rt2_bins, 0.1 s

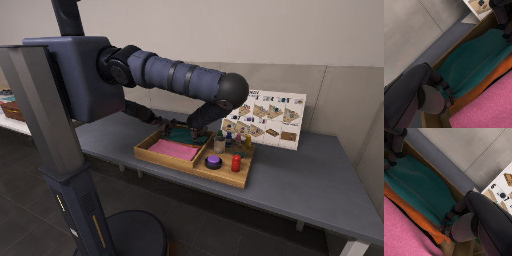R 379 -300 50, 16 8 -98, 94 28 17, 0, tips 16 35 125, 18 52 126, 7 45 63, -10 43 56, -22 42 50. L 366 -121 49, 16 -6 -99, -98 13 -17, 0, tips 16 -39 123, 16 -55 125, 6 -45 63, -10 -43 56, -22 -42 51. Base. Camera -369 -692 534, 79 44 -43, 48 -88 -2

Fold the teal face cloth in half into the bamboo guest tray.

0 127 128 128 128 129 128 255 128 128 128 128 128 128 128 128 128 128 128 128 128 128 128 127 128 128 127 129 128 255 128 128 128 128 128 128 128 128 128 128 128 128 128 128 128 128 128 128
